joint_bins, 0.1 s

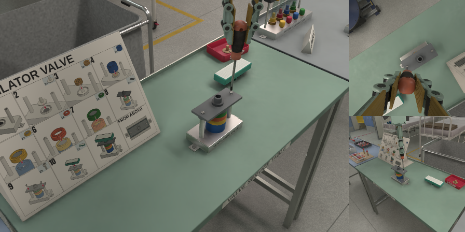R joints -25 40 76 0 64 -114, 839 376 295, 0 0 -100, 66 75 0, 31. Torso joints 156. Camera 379 1066 736, 53 -54 -66, -71 -70 0

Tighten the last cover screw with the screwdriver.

128 128 129 128 128 98 0 128
